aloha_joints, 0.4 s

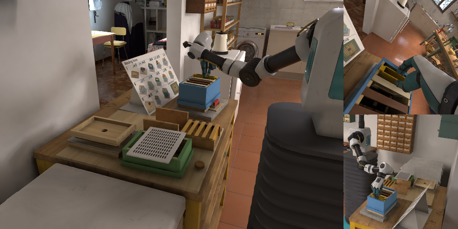R joints 43 33 59 -14 -96 75, 483 -616 173, 0 -2 -100, -15 -99 2, 17, tips 14 31 124, 23 63 125, 6 63 125, -11 43 56, -22 42 51. Torso joints 434. Base. Camera 181 759 572, 31 -85 -42, -94 -34 1
[0.745, 0.570, 1.024, -0.236, -1.679, 1.303, 0.18, 0.014, 0.031, 0.124, 0.023, 0.063, 0.125, 0.006, 0.063, 0.125, -0.011, 0.043, 0.056, -0.022, 0.042, 0.051, 0.434, 0.000, 0.000, 0.000]

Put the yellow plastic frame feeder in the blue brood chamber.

[0.762, 0.563, 0.986, -0.251, -1.665, 1.319, 0.02, 0.015, 0.047, 0.119, 0.023, 0.057, 0.123, 0.006, 0.055, 0.122, -0.010, 0.043, 0.056, -0.022, 0.041, 0.051, 0.434, 0.000, 0.000, 0.000]
